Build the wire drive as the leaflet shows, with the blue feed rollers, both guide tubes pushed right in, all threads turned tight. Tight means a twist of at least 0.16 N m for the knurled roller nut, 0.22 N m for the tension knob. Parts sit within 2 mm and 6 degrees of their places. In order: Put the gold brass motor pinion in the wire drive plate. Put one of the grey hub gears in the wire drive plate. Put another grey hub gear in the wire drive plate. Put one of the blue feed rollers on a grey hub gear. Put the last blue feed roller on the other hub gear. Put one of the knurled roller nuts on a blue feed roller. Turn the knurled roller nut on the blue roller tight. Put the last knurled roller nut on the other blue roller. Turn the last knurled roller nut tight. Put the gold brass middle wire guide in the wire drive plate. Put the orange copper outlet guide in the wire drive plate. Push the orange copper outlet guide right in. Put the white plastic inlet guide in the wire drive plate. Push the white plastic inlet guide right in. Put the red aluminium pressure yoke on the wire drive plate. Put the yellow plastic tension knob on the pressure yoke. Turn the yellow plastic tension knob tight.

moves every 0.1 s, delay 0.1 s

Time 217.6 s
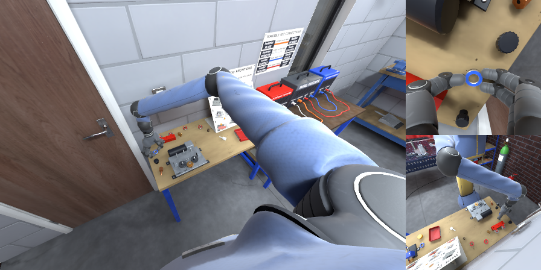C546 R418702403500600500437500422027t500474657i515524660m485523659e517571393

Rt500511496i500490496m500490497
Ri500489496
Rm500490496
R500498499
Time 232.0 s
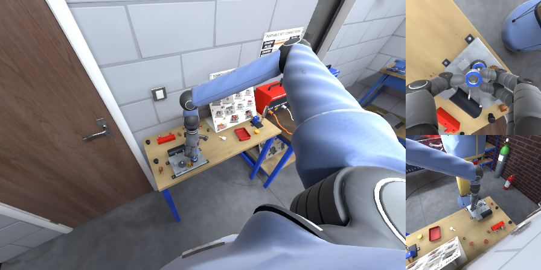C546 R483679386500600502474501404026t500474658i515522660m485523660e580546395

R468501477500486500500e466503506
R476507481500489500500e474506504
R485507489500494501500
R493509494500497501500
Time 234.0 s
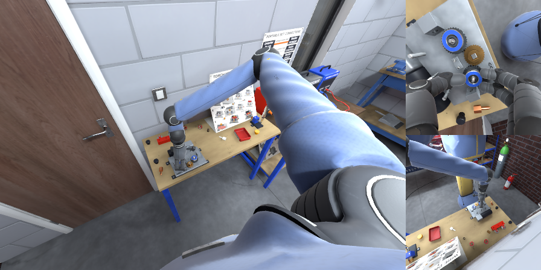C546 R468691374499600501498501400026t500474658i515522660m485523660e561556398

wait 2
Rt500508497i500492497m500492496
Rt500501500i500499500m500499500
Rt500498500i500501500m500502500
Rt500497500i500503500m500503500
Rt500496500i500504500m500504500
hold
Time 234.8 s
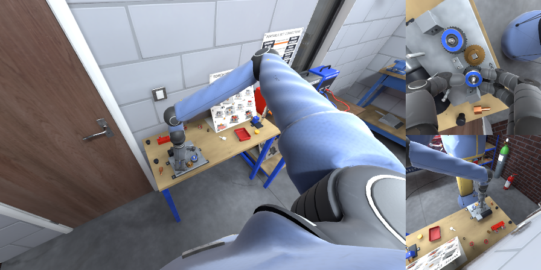C546 R468691374499600501498501400029t500472658i515523660m485524660e561556398

Ri500503500
Rt500501500
hold
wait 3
R500494499
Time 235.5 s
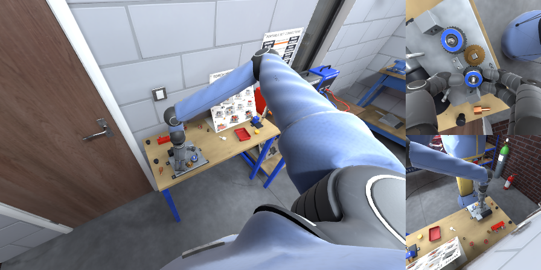C546 R468692374499600501498501400034t500471658i515527661m485527660e561556398

R500487498
R499480499t500501500i500499500m500499500e502487500
R498476499
R493478500500501500500
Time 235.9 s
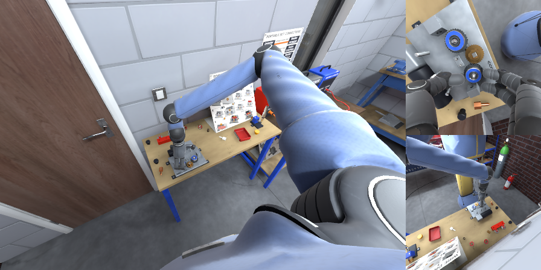C546 R468686374499600501498501400033t500471658i515527661m485527660e561553398

R486485501500502500500
R477493503500504499500
R469498505500505499500
R463501507500506500500
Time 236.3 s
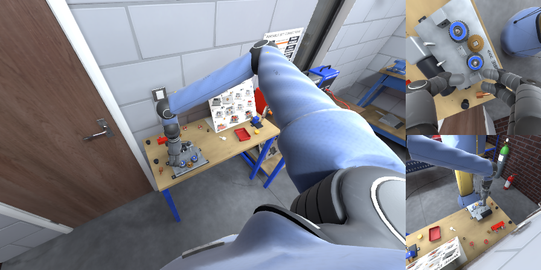C546 R458681376500600501492501400032t500472658i515526660m485526660e553550399

R457502508500507500500e463506500
R453503508500508500500e458505499
R452504508500508500500
R455504508500508500500
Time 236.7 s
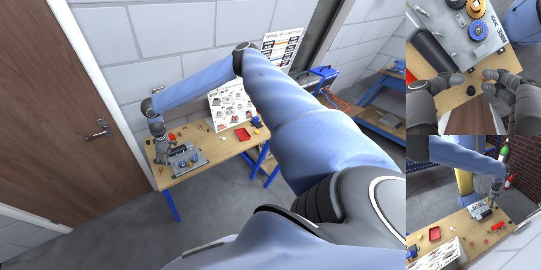C546 R442683379500600500483500402032t500472658i515526660m485526660e541551398

R461504507500507500500
R469506505501505501500
R476509503501504501500
R485511502
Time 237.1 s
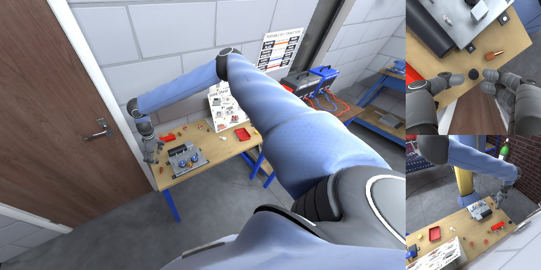C546 R426686382500600500473500404032t500472658i515526660m485526660e524556396

R493511500
R498507499
R499502499
hold
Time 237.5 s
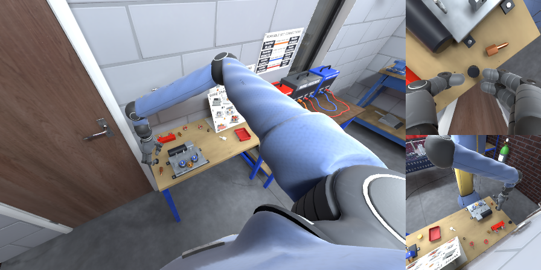C546 R424690383500600500473500404032t500472658i515526660m485526660e522559396

R500499498500501500500
hold
hold
R500505499e496502499
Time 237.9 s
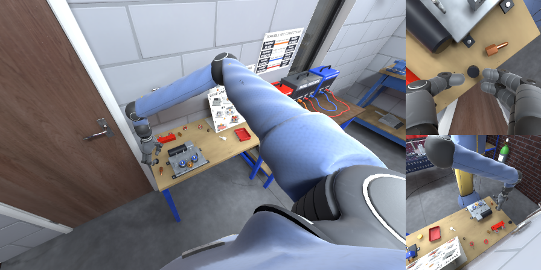C546 R424690383500600500472500404032t500472658i515526660m485526660e522559396

R500511499
R500515499
R500517499
R500513499
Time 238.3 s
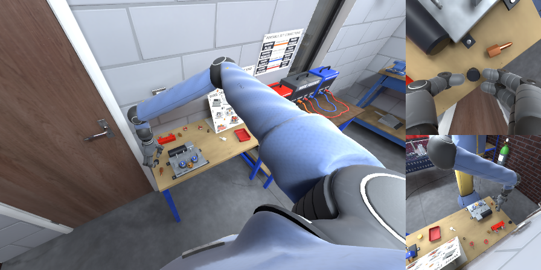C546 R424698383500600500472500404032t500472658i515526660m485526660e521564395

R500509499t500504500i500495500m500496500
R500504498t500505500m500495500
Ri500494500m500495500
Rt500503500i500494500m500495500
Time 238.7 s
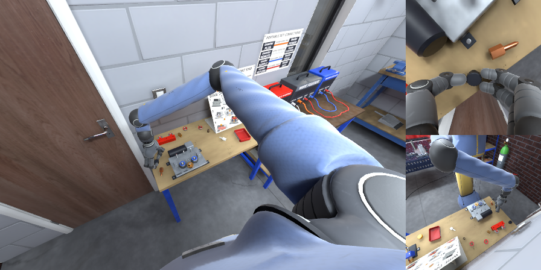C546 R424700383500600500472500404025t500476658i515522660m485523660e520565395

Rt500498500i500494500m500495500
Ri500499499m500499499
Rt500505497i500496497m500496498
Rt500513494i500492495m500492496
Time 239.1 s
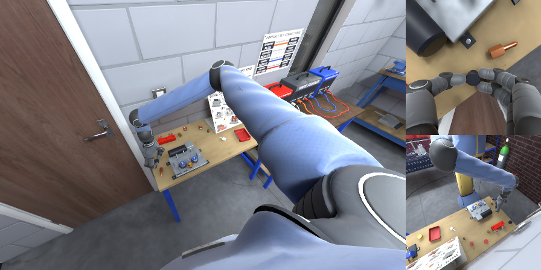C546 R424700383500600500472500404023t500474659i515519661m485519660e520565395

Rt500517491i500488494m500489494
Rt500515493m500488494
Rt500515493i500485493m500486493
hold
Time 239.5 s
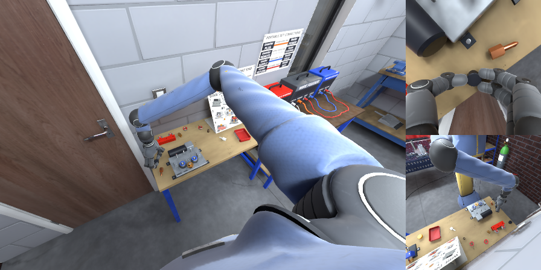C546 R424700383500600500472500404019t500478657i515519660m485520660e520566395

hold
R500491499
R501483499501498500500
R505478498500491500500
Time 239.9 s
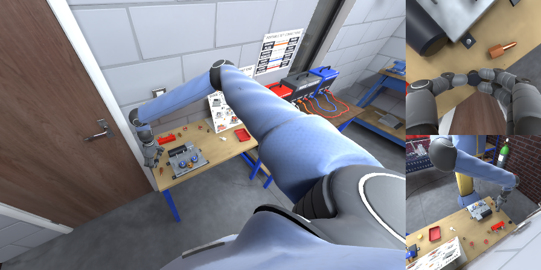C546 R424698383500600500472500404019t500478657i515519661m485520660e521565395

R510479497500484500500
R515482497500477500500
R520487496500472499500e511481503
R522489496500467499500e513479503
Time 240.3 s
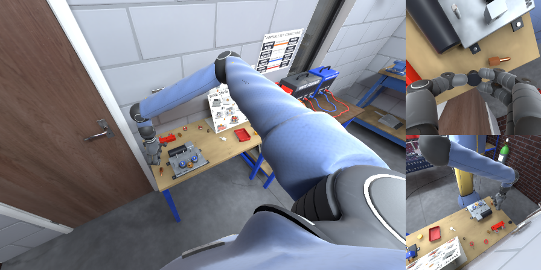C546 R430691382500600500499500400019t500478657i515519661m485520660e525558396

R524489496499463499500e517480503
R525488497499462500500e519482502
R526489497500463500500e521482502
R525490498500463500500e518480501
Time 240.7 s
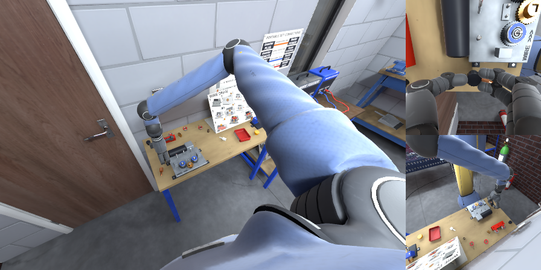C546 R440687381500600500550501414019t500478657i515519661m485520660e532548397

R526491499499463499500
R525490500499462499500
R526492500499462500500
R527493500500463500500e524491500
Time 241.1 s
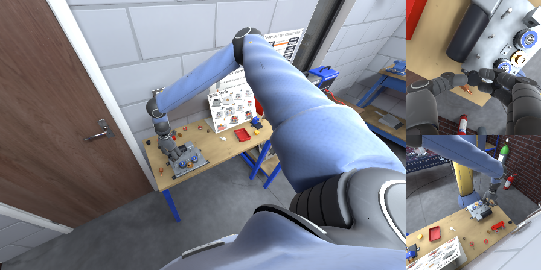C546 R451683381500600500589500454019t500478657i515519661m485520660e540540398

R527493500500463500500e531501501
R526493500500463499500
R526493501500463499500e525495499
R526494500500462499500e531505499
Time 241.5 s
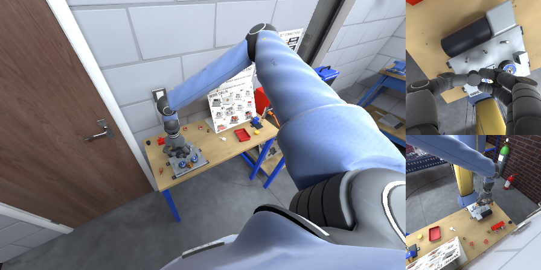C546 R462681382500600501600500507019t500478657i515519661m485520660e551537398

R526495500499462500500
R527495500499463500500
R526494501500463500500e531505497
R525496499500465499500e532509498
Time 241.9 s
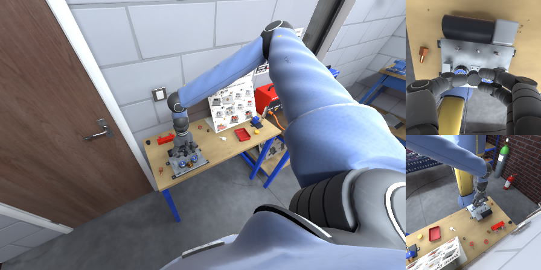C546 R475678383500600500576500564019t500478657i515519661m485520660e567536397

R523497499500468499500
R518500501500473499500
R514504500500479499500
R509507499500487500500
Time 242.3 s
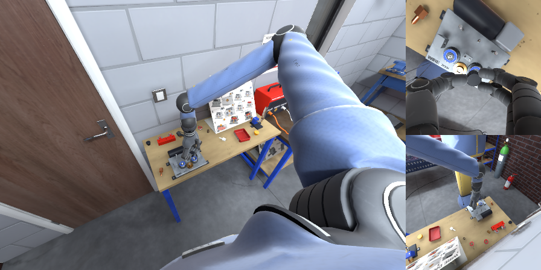C546 R483680383500600500548500588019t500478657i515519661m485520660e574538396

R504508498500494500500t500514494i500485491m500485492
R501505498500498500500
R500501499
hold
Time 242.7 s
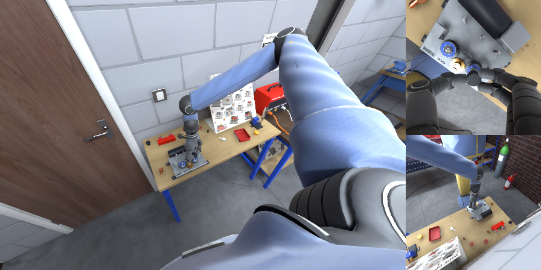C546 R485683383500600500539500592019t500478658i515519661m485519660e575539396

hold
R499499499
R498500500
R499502500
R499503499
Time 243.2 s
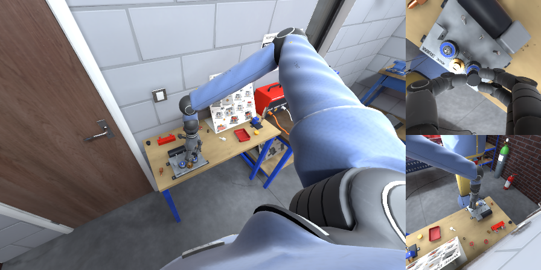C546 R485683384500600500539500592019t500478658i515519661m485519660e575540396

R500504498
R500504499
R500504499
R499503499
